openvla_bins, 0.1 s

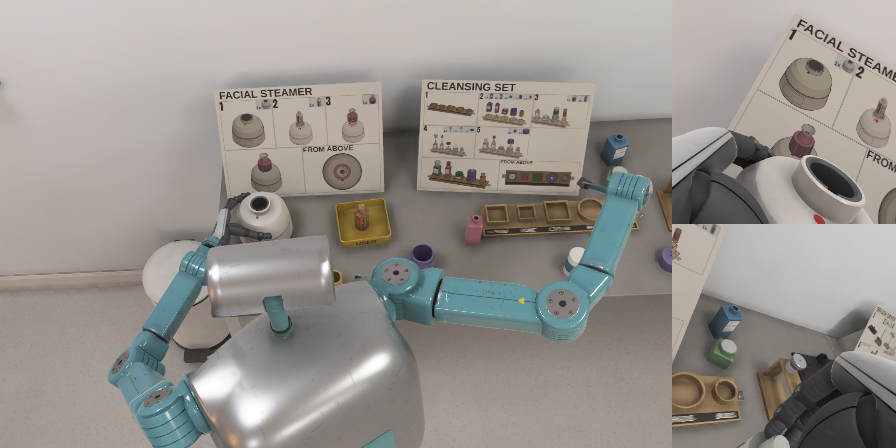R 631 -29 1619, 6 55 83, 70 -62 36, 10, tips 15 35 124, 21 59 126, 4 61 126. L -196 -20 1856, 86 -19 48, 44 74 -51, 96, tips 16 20 119, 22 -114 119, 5 -116 121. Base. Camera 1604, -5 -55 -83

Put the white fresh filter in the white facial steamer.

109 124 132 128 124 122 0 128 126 129 128 129 128 128 128 128 128 128 128 128 128 128 255 128 129 128 128 128 128 128 128 128 128 128 128
